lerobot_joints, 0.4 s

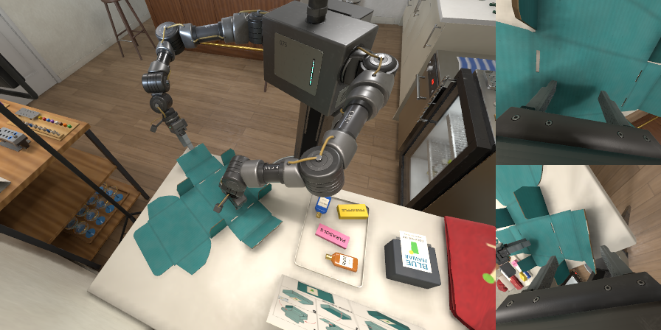R joints 90 44 -104 92 -52 19 -38, 556 -227 96, 0 50 -86, -1 -86 -50, 80. L joints 84 20 -104 81 -56 6 -29, 565 85 29, -1 -33 -94, -2 -94 33, 79. Torso joints 751. Base. Camera 754 509 852, -34 -49 -80, -75 65 -8
{"right_j1.pos": 89.5, "right_j2.pos": 43.8, "right_j3.pos": -104.5, "right_j4.pos": 91.6, "right_j5.pos": -51.9, "right_j6.pos": 18.9, "right_j7.pos": -37.6, "right_grip.pos": 73, "left_j1.pos": 83.6, "left_j2.pos": 19.6, "left_j3.pos": -104.1, "left_j4.pos": 81.4, "left_j5.pos": -56.3, "left_j6.pos": 5.8, "left_j7.pos": -28.7, "left_grip.pos": 72, "t1.pos": 751.5, "forward.pos": 0.0, "left.pos": 0.0, "turn_left.pos": 0.0}

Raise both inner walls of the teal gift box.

{"right_j1.pos": 79.7, "right_j2.pos": 43.0, "right_j3.pos": -103.1, "right_j4.pos": 87.4, "right_j5.pos": -39.1, "right_j6.pos": 22.1, "right_j7.pos": -40.3, "right_grip.pos": 73, "left_j1.pos": 82.6, "left_j2.pos": 20.0, "left_j3.pos": -104.2, "left_j4.pos": 80.7, "left_j5.pos": -55.2, "left_j6.pos": 6.1, "left_j7.pos": -29.9, "left_grip.pos": 73, "t1.pos": 752.0, "forward.pos": 0.1, "left.pos": 0.0, "turn_left.pos": 0.0}
